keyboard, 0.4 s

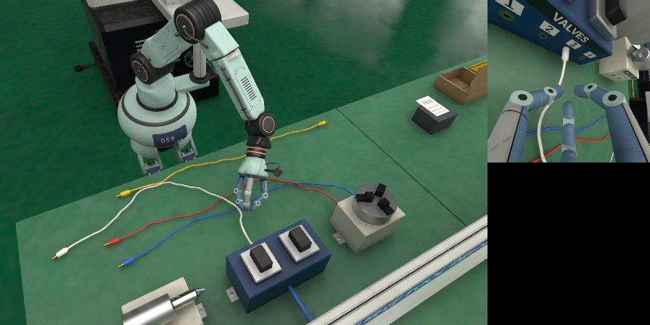R 39 849 588, -14 61 -78, -92 -37 -13, 19, tips 0 -18 146, 15 9 147, -15 9 146. Base. Camera 951, 2 74 67, 100 -3 0

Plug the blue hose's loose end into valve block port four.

> a89 f4 s29 i2 e11 l1
